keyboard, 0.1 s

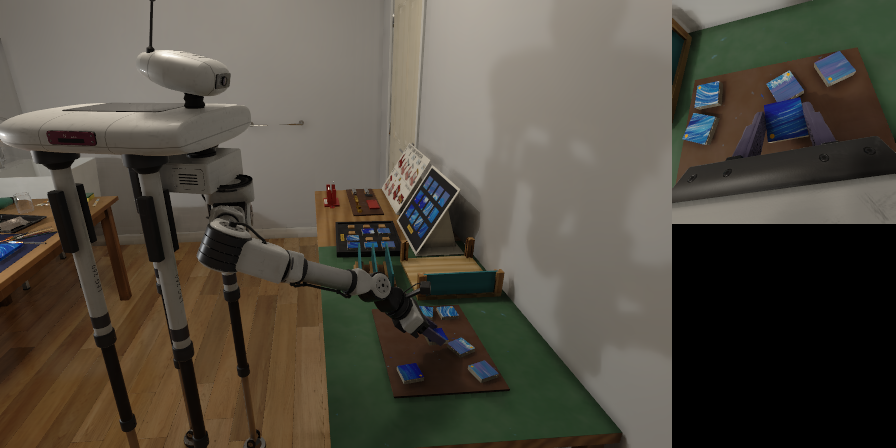R 244 662 872, 73 67 10, 13 0 -99, 49. Base. Camera 725, -1 38 93, 100 2 0

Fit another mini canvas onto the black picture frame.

> a3 r14 w21 x10
